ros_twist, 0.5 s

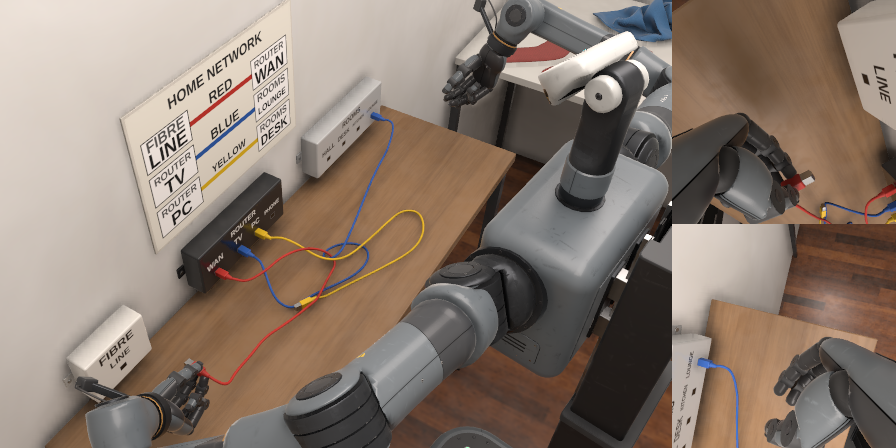R 488 -384 171, 35 82 -46, 0 -49 -87, 25, tips 17 26 123, 25 68 125, 6 67 124, -13 40 67. L 418 445 103, 26 -95 -15, 6 -14 99, 6, tips 17 -35 123, 24 -58 124, 6 -57 124, -14 -43 56. Base. Camera -155 787 1077, 45 -54 -71, -77 -64 0

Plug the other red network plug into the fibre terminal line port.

right_twist: {linear: {x: 0.000, y: 0.000, z: 0.000}, angular: {x: 0.00, y: 0.00, z: 0.00}}
right_gripper: {position: 0.026}
right_thumb: {thumb_x: 0.000, thumb_y: 0.000, thumb_z: 0.000}
right_index: {index_x: 0.000, index_y: 0.000, index_z: 0.000}
right_middle: {middle_x: 0.000, middle_y: 0.000, middle_z: 0.000}
right_ring: {ring_x: 0.000, ring_y: 0.000, ring_z: 0.000}
left_twist: {linear: {x: 0.012, y: 0.080, z: -0.063}, angular: {x: -0.19, y: -0.03, z: 0.13}}
left_gripper: {position: 0.000}
left_thumb: {thumb_x: -0.002, thumb_y: 0.013, thumb_z: 0.006}
left_index: {index_x: 0.000, index_y: -0.006, index_z: 0.002}
left_middle: {middle_x: 0.000, middle_y: -0.006, middle_z: 0.002}
left_ring: {ring_x: 0.000, ring_y: 0.000, ring_z: 0.000}
cmd_vel: {linear: {x: 0.000, y: 0.000}, angular: {z: 0.000}}
